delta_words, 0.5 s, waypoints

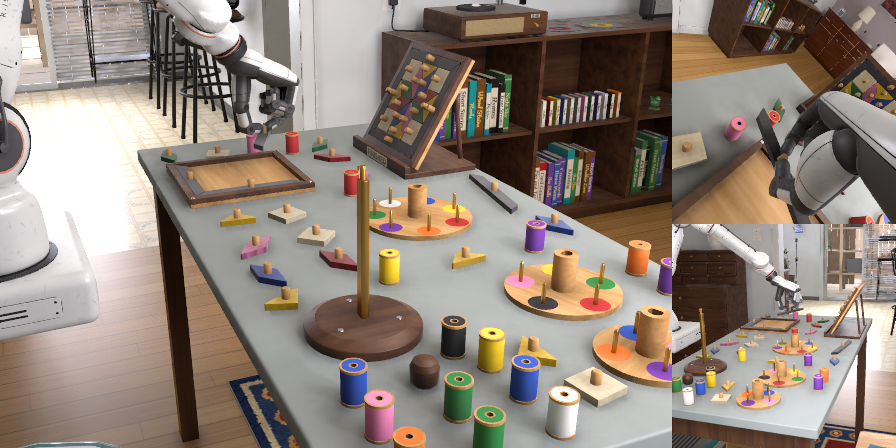R -149 415 1541, 4 100 4, 72 -5 69, 0, tips 25 50 154, 26 78 156, 9 64 89, -15 60 80, -31 59 72. Base. Camera 1246, -1 37 93, 100 1 0

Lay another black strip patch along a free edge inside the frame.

R right 30 down 3 near 48 ccw 22 open 1t501505498i501495498m500499501r500500499l501500500 B500500500
